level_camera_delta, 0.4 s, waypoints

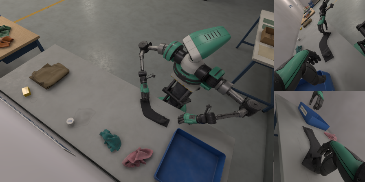R 141 1100 693, 5 96 -28, 19 -28 -94, 44, tips 15 18 124, 21 76 126, 4 76 125, -13 77 122, -27 79 109. L 414 988 413, -1 100 -1, 90 0 -43, 52, tips 15 -13 124, 21 -81 125, 4 -81 125, -13 -81 121, -27 -83 109. Base. Camera 1161, 4 82 57, 100 -5 0

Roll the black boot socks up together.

R497521511489500498494t500504500i500496500m500497500r500497500l500498500 L500500500500500500499t500500500i500500500m500499500r500501500l500500500 B500500500
